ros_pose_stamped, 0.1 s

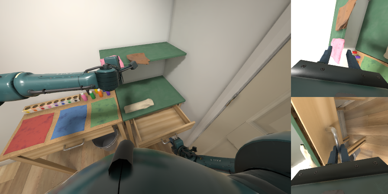R 345 -244 722, 76 14 -64, -63 -13 -77, 12. L 578 41 1200, 95 -8 -30, -31 -5 -95, 46. Base. Head -10 45. Camera 110 -15 1438, 69 -12 -71, -17 -98 0
right_pose: {position: {x: 0.3447, y: -0.2435, z: 0.7220}, orientation: {x: -0.698, y: 0.577, z: -0.274, w: 0.323}}
right_gripper: {position: 0.0116}
left_pose: {position: {x: 0.5783, y: 0.0407, z: 1.1995}, orientation: {x: -0.570, y: 0.571, z: -0.450, w: 0.383}}
left_gripper: {position: 0.0460}
base: {forward: 0.0000, left: 0.0000, turn_left: 0.000}
head: {pan: -0.175, tilt: 0.787}

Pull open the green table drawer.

right_pose: {position: {x: 0.3367, y: -0.2431, z: 0.7220}, orientation: {x: -0.696, y: 0.580, z: -0.271, w: 0.324}}
right_gripper: {position: 0.0003}
left_pose: {position: {x: 0.5779, y: 0.0410, z: 1.1998}, orientation: {x: -0.570, y: 0.571, z: -0.451, w: 0.383}}
head: {pan: -0.176, tilt: 0.785}
